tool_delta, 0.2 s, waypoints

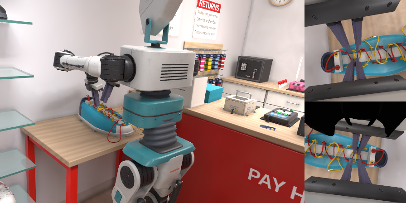R -274 451 1571, -30 95 -10, -74 -16 66, 20. L -311 469 1535, 10 93 34, 73 16 -67, 7. Base. Camera 1357, 3 26 96, 100 -10 0

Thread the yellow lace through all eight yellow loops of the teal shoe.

R519500504500499500500 L498500484499502499493 B500500500
